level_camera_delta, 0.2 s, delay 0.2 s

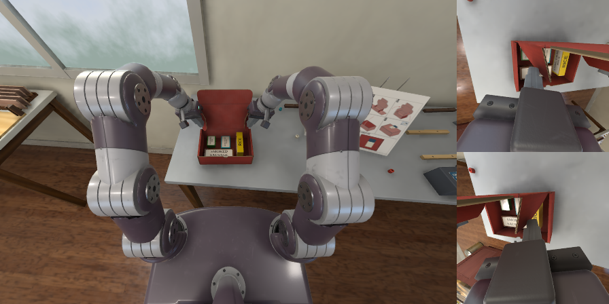R 96 532 498, -33 93 17, 94 31 14, 0. L -124 533 499, 32 93 18, 94 -30 -14, 0. Base. Head 0 57. Camera 718, 0 84 54, 100 0 0

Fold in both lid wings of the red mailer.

R562490520499509500529 L439490520502491499530 B500500500
